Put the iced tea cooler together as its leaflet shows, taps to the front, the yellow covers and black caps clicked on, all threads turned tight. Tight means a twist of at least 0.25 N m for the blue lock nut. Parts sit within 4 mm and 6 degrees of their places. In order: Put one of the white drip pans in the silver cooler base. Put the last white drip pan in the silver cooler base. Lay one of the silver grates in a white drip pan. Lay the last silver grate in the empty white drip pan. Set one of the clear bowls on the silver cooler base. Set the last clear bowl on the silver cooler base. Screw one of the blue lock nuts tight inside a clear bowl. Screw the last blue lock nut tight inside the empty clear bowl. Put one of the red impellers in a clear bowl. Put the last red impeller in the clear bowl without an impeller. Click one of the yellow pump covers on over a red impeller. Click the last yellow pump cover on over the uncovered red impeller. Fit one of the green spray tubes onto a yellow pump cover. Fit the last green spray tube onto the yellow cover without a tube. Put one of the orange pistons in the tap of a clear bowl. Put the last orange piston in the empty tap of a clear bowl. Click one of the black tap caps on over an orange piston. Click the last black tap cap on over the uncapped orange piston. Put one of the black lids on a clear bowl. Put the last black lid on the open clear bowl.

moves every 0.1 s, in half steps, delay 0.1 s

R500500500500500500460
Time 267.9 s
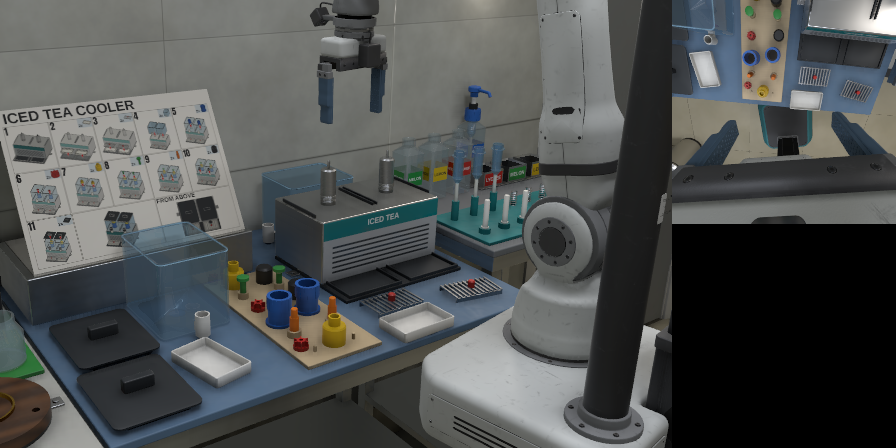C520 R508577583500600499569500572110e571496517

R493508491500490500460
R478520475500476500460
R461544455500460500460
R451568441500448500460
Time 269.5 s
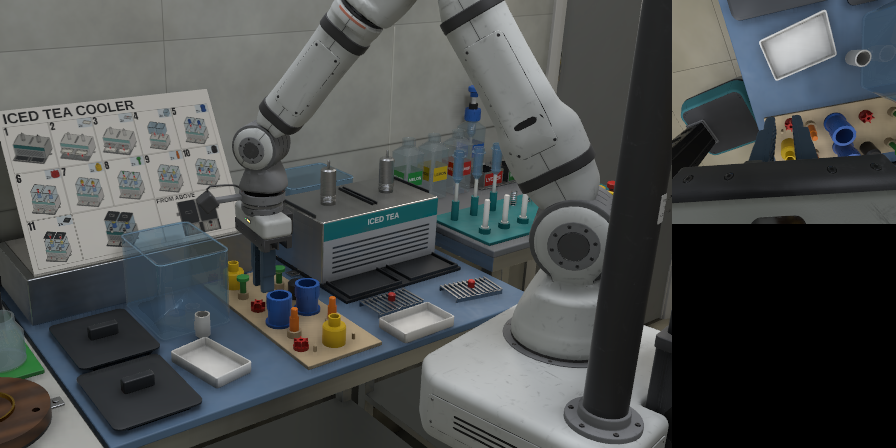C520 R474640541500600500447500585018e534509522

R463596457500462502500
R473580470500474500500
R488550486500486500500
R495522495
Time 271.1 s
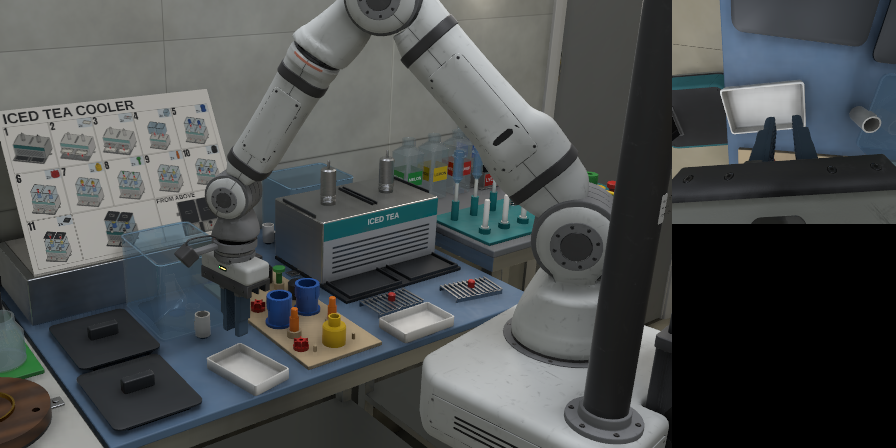C520 R463656542499600500427499569018e517521524

R482552543
R491552520500500500500
R499544504
R500536500
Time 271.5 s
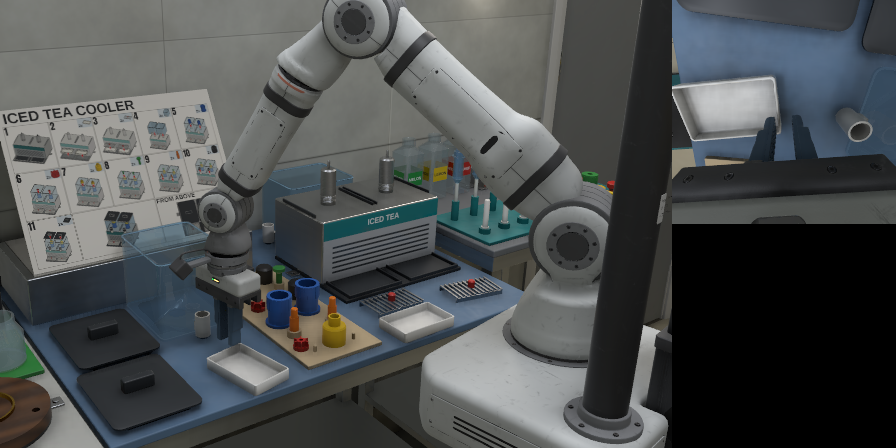C520 R460666549500600500427500569018e511530531

R500520500
hold
hold
hold
R500500500
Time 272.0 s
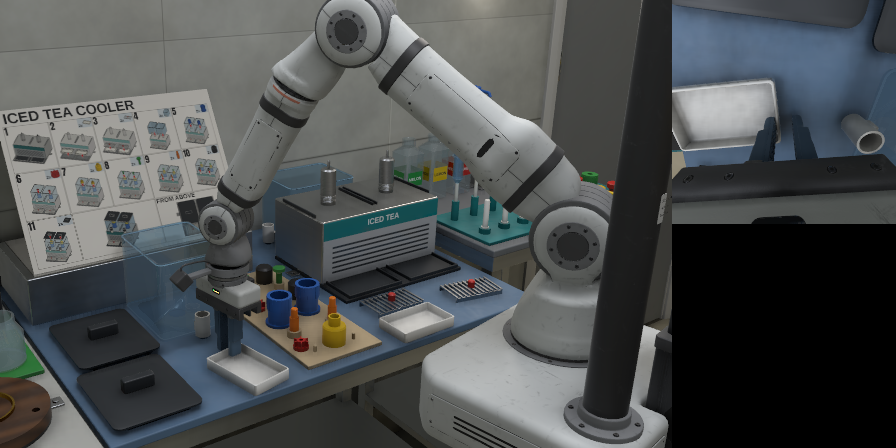C520 R460669550500600500427500569018e509533532

R500486500
R500462500
R502450500
R510460497
R509490495
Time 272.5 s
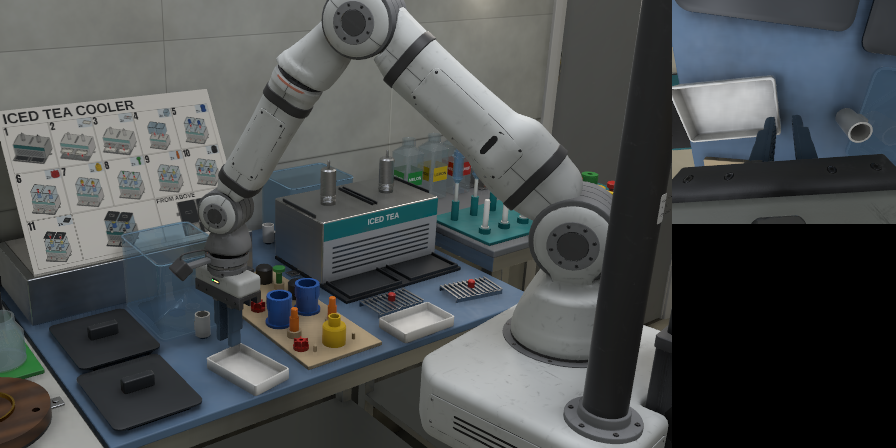C520 R460664550500600500427499569018e511529531

R508520497
R504540497
R500542500
R500530500
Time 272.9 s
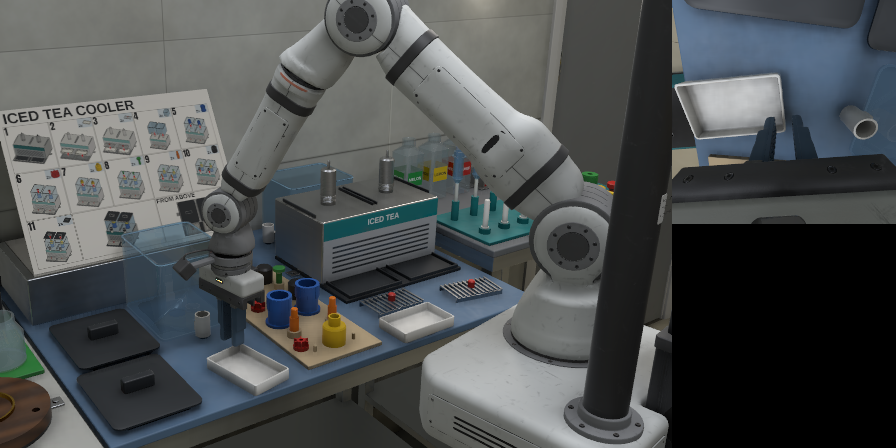C520 R461666549500600500427500569018e511530531

R500514500
hold
hold
R500500500500500500496
hold
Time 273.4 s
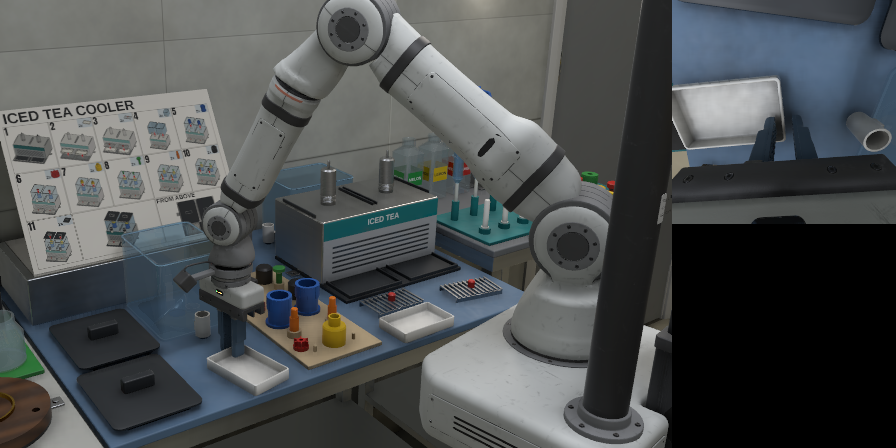C520 R461670549500600500427500569018e509532531

hold
R500498500500500500496
hold
R500498500500500500497
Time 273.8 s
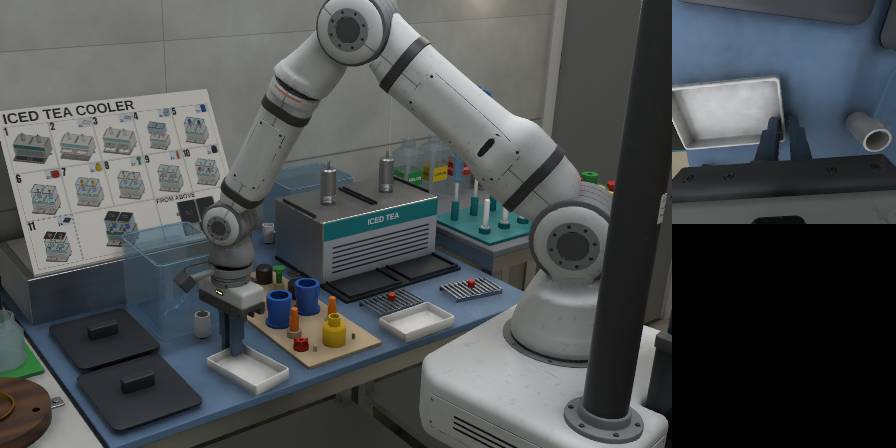C520 R461670549500600500427500569010e509532531

hold
R500500500500500500497
hold
hold
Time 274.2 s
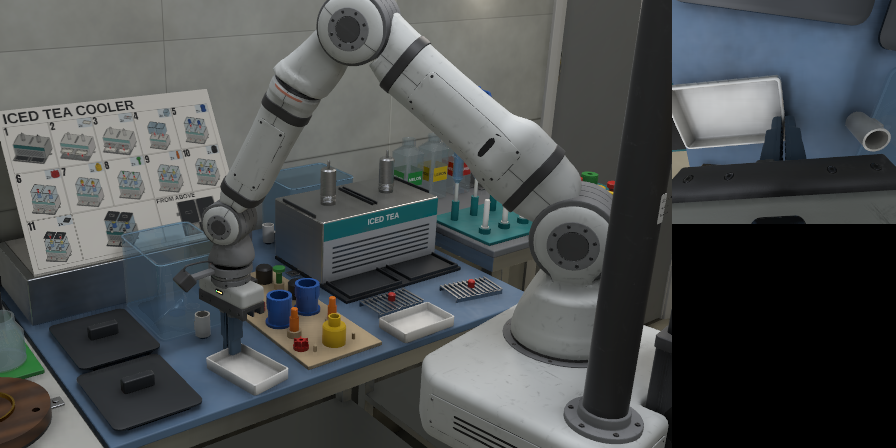C520 R461669549500600500427500569003e509532531

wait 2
R502480500500500500505
R502458500
R509438507500504500500
R519430517500512500500
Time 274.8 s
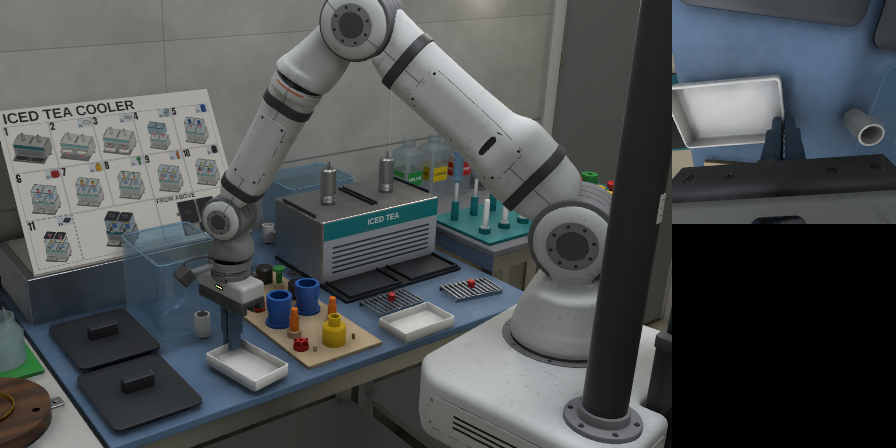C520 R461666549500600500427500569002e511530531

R541430542500528500500
R562434561500544500500
R579444579500554500500
R586454586500558498500
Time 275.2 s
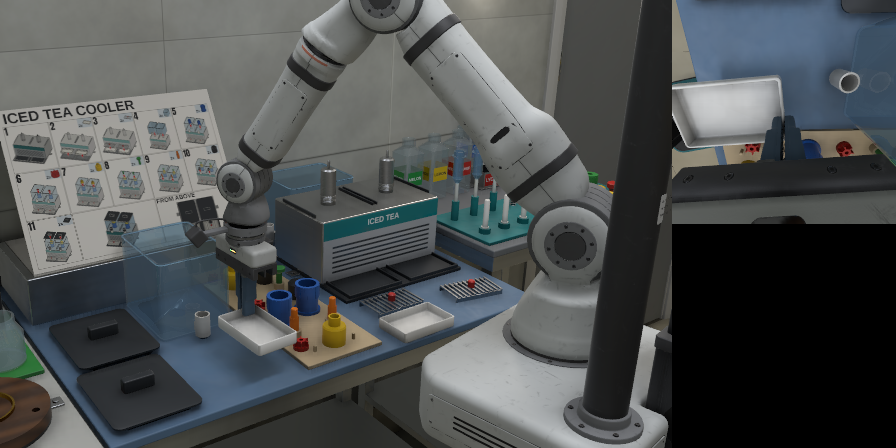C520 R468652556499600500440499580002e522520532

R588462590500560498500
R591468592500562500500
R593472591500564500500
R593478591500564498500
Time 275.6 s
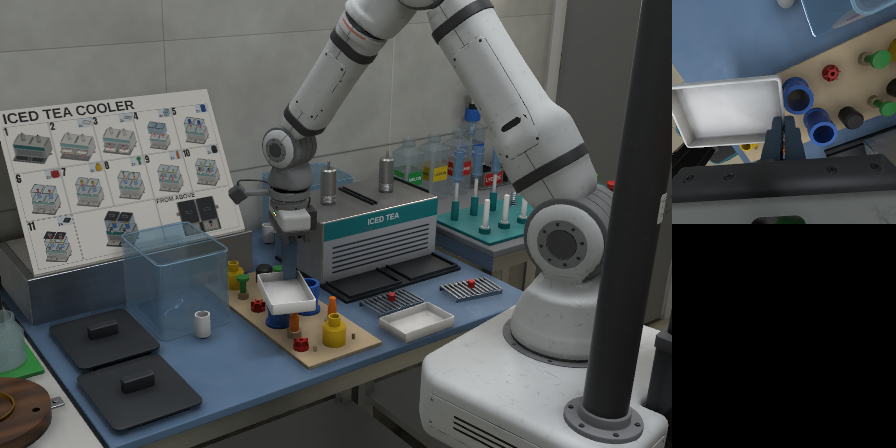C520 R485644574500600500478500597002e535514539

R591480592500564498500
R591484592500564498500
R593488593500564500500
R593492593500564500500
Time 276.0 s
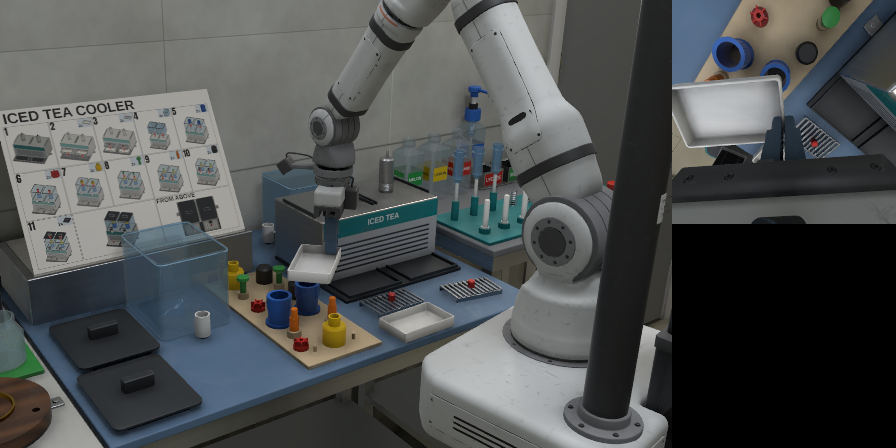C520 R504640592500600500522500598002e545512546

R593496593502564500500
R591500592502562498500
R586510586500558498500
R574518576500552500500
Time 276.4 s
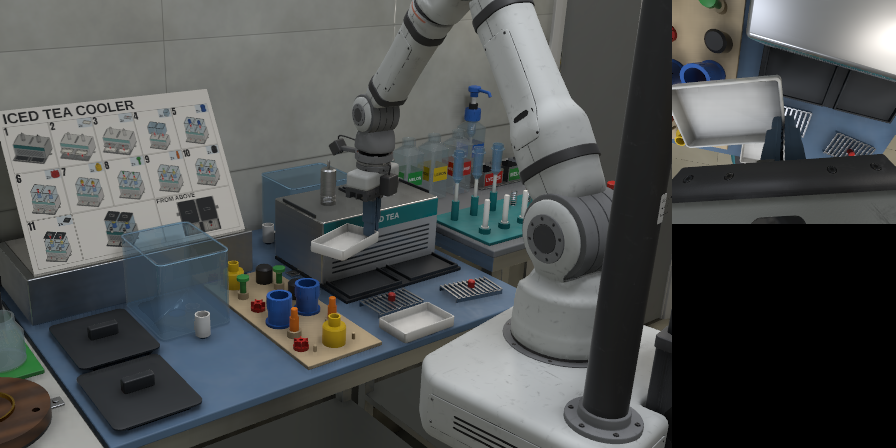C520 R522639611500600500562500579002e554513555

R553528555500538500500
R529532530502522500500
R512526512
hold
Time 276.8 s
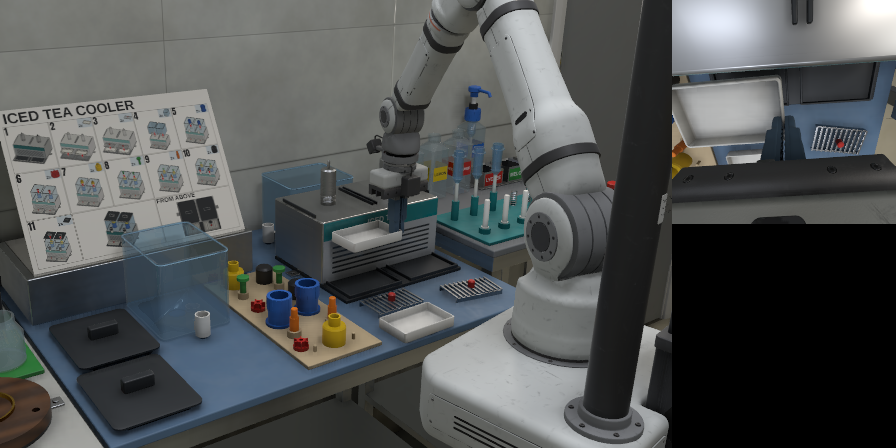C520 R533644622500600499581500558002e558518563

hold
hold
hold
R492524501498500500500
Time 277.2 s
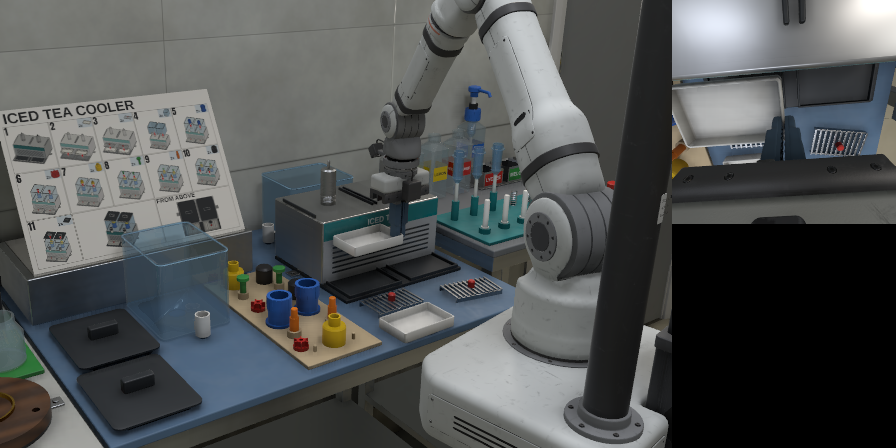C520 R534646623500600500582500558002e558518564

R488548504498500502500
R490568503
R496570503
R500564500
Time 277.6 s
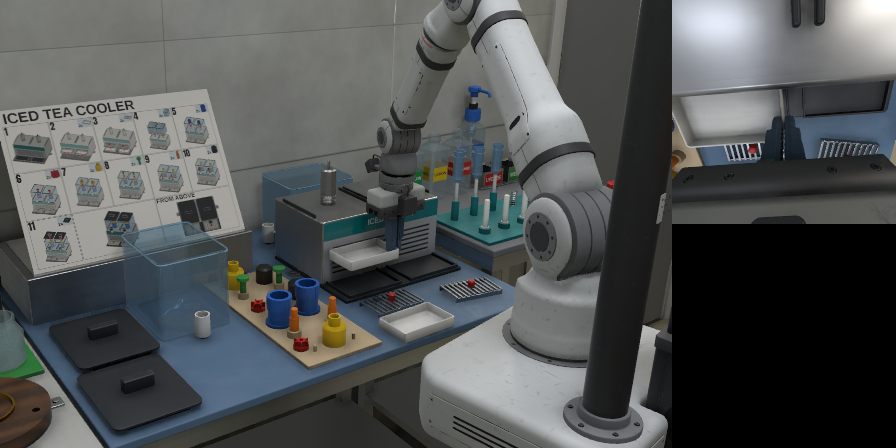C520 R532655624500600499582501558002e556523569

R500554500
R500538500
R500526500
R500518500
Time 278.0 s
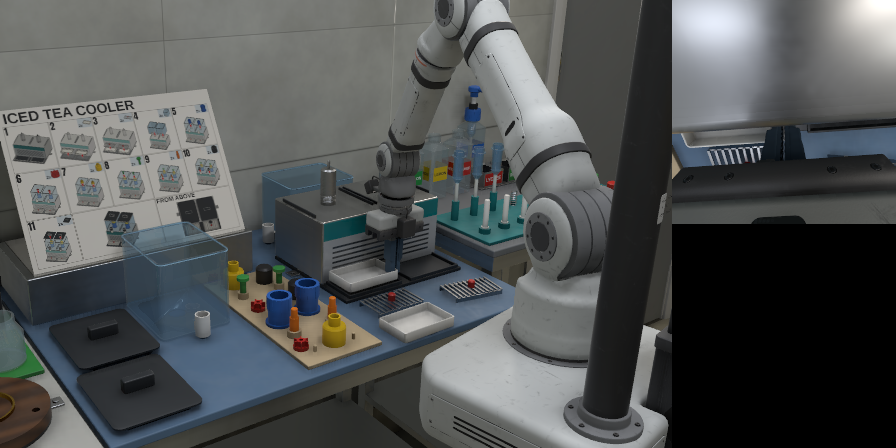C520 R532665623500600499582501558002e554530574

R500512500
R500506500
hold
hold
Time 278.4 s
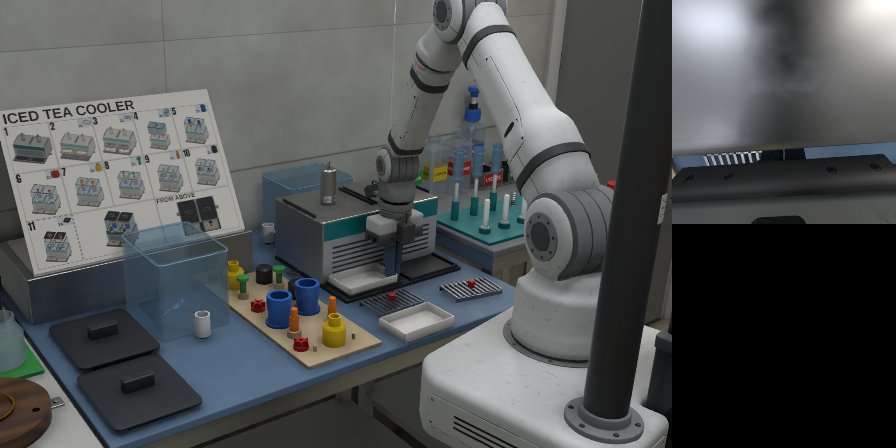C520 R532667624500600499582501558002e553531576

R500500500
hold
hold
hold
R500500500500500500511
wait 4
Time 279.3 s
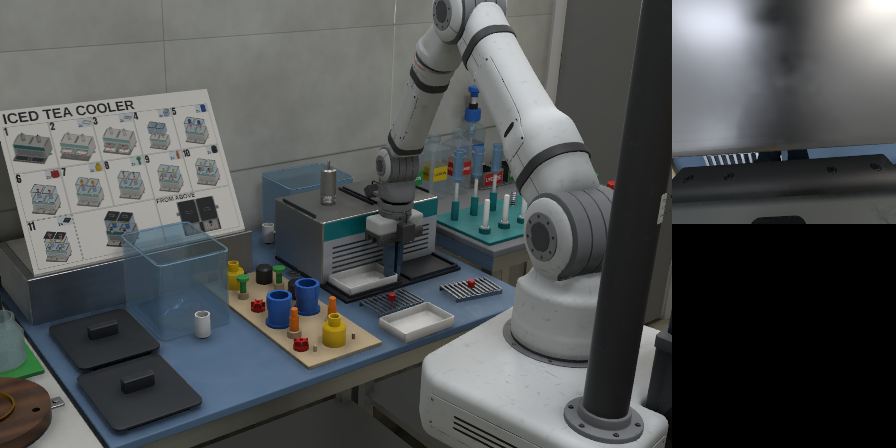C520 R532667624500600499582501558011e553531576

hold
R500490500
R502466498
R506440487500500500505
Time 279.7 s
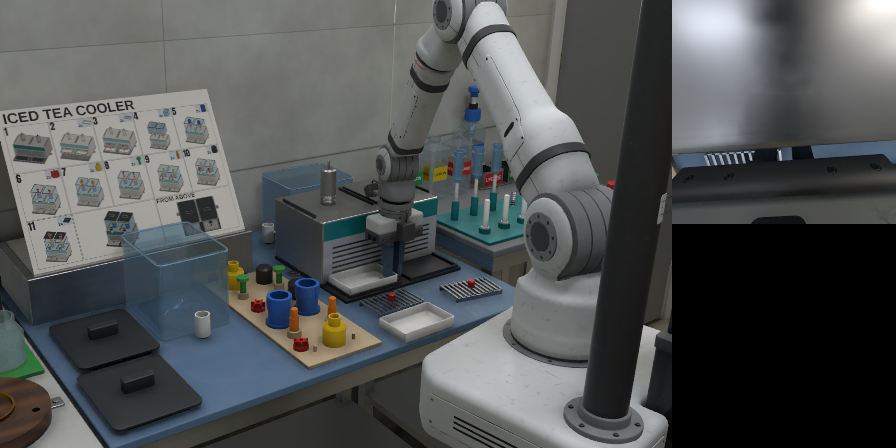C520 R532666624500600499582501558013e553531576

R519416467
R534408442
R545406424
R551412411
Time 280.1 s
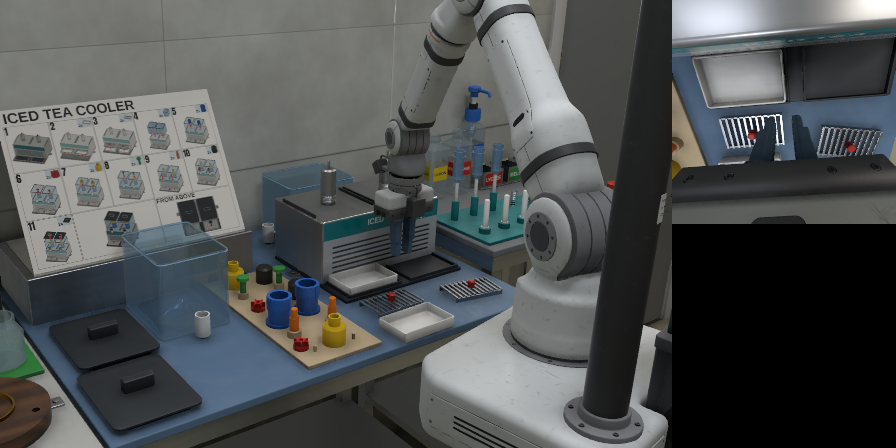C520 R537650616499600500582501558018e558519565

R554418405498498498500
R558426400
R558436400500498498500
R551452409
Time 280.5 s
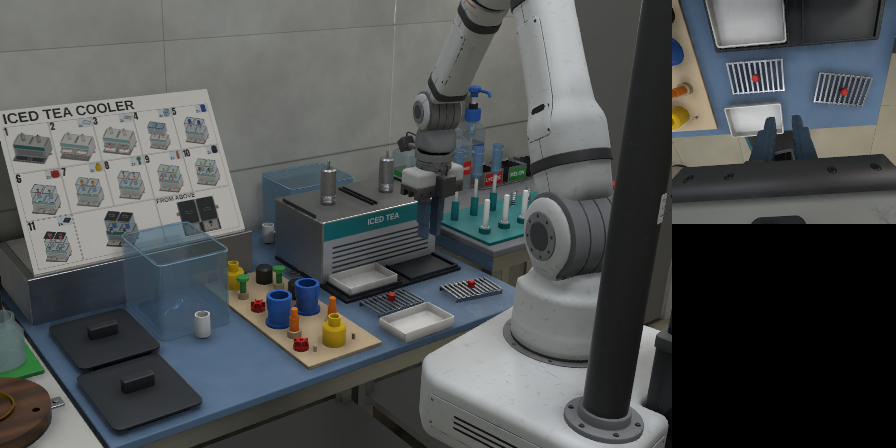C520 R548634597500600499581501559018e567504545

R540476429
R527496453
hold
R503502493
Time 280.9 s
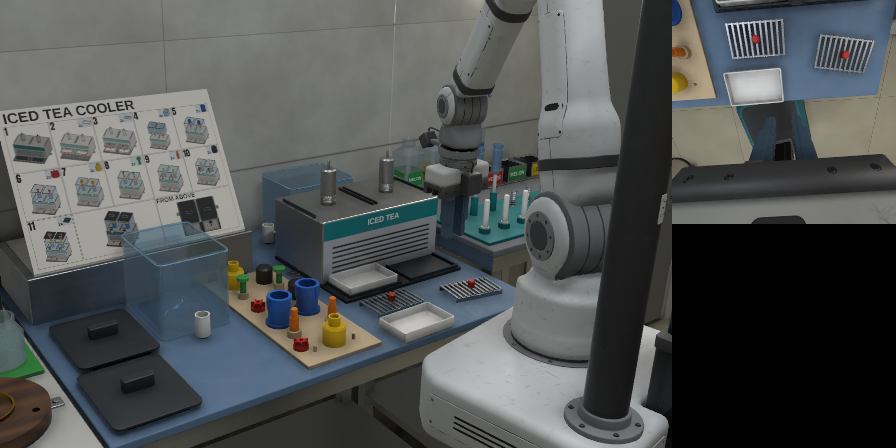C520 R555630584500600500581500559018e574498530

R500500500
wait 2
R500506500e500506500
R500520500e500520500
R500536500e500536500
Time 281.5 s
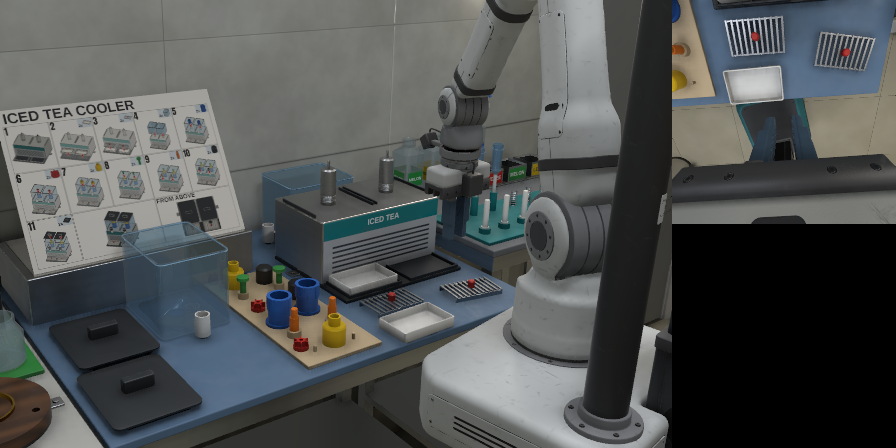C520 R555630584500600499581500559018e574498530

R500550500e499546504
R500556500e497550509
R500554500e499548506
R500548500e500546502
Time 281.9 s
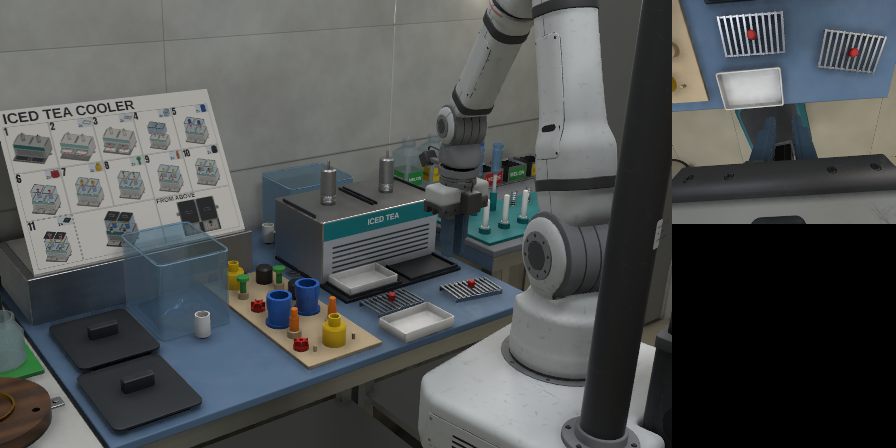C520 R555639584500600499581500559018e574507531

R500544500e500546500
R500544500e500544500
R500544500e502544500
R500538500e503542493
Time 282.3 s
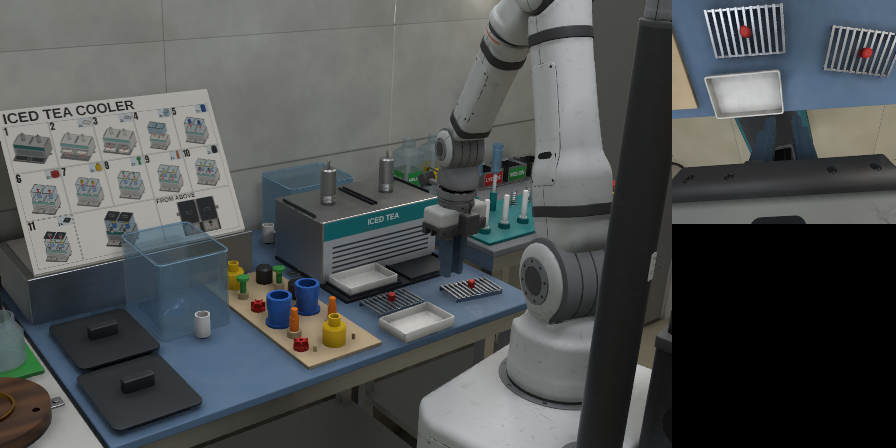C520 R555649584500600499581500559018e573516531

R500526500e504536487
hold
R500500500
hold
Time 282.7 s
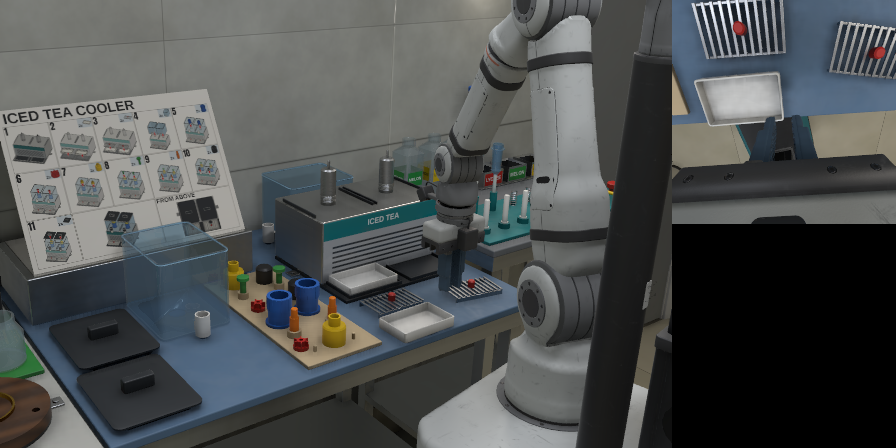C520 R555654584500600499581500559018e574523529

hold
hold
R499524496
R499548494
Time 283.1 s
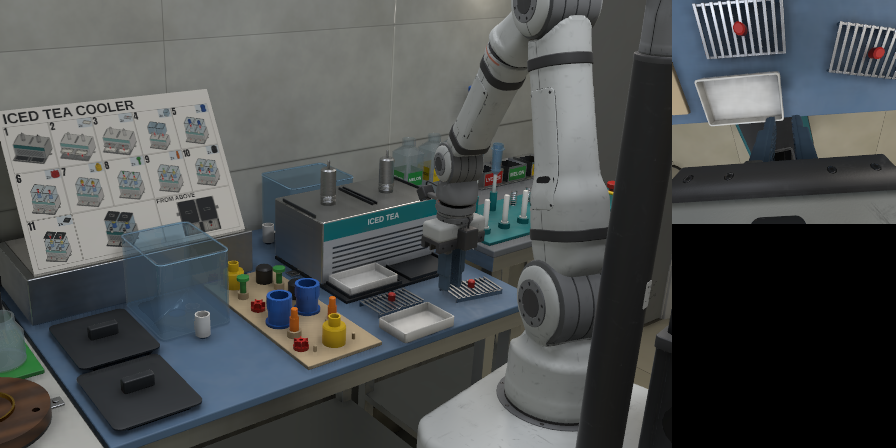C520 R555654584500600499581500559018e574523530

R499562494
R499558496
R500548498
R500536500
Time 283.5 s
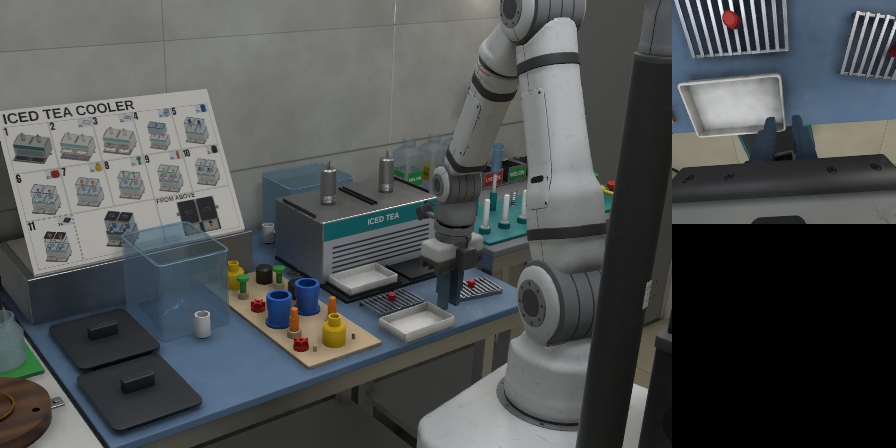C520 R555665583500600499581500559018e571526538

R500520500
hold
hold
hold
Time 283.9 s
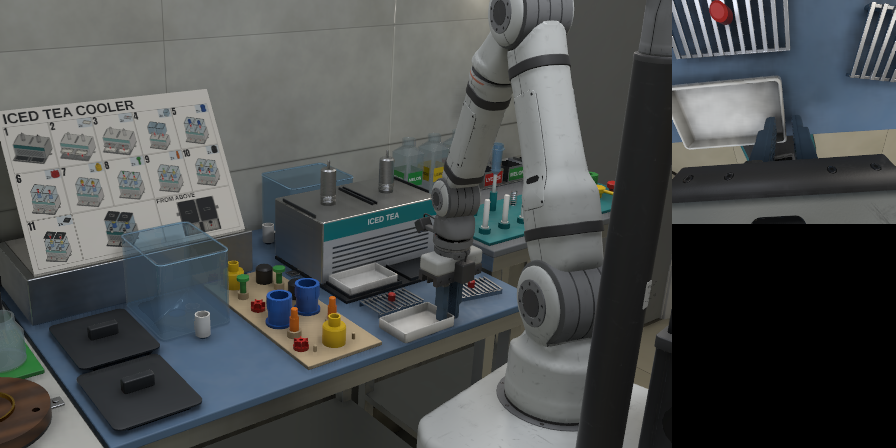C520 R555670583500600499581500559018e569528543

R500500500500500502496
hold
R500500500500500500496
R500500500500500500496
R500500500500500500497
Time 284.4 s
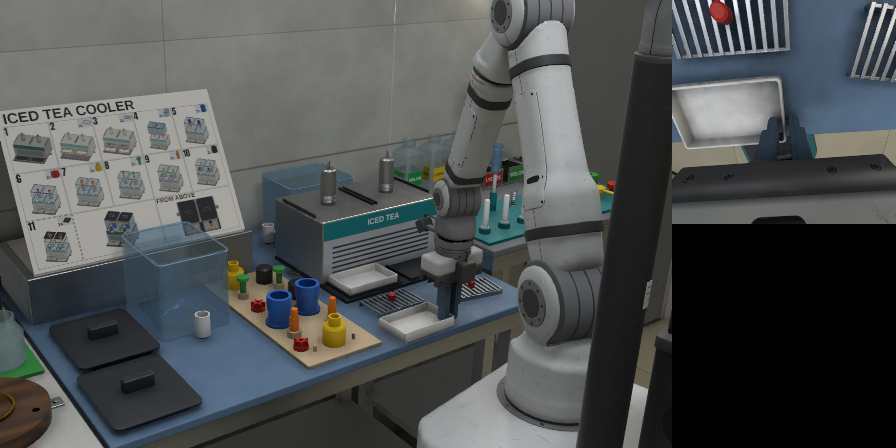C520 R555670583500600500581500559012e569528543

hold
R500498500500500500497
hold
hold
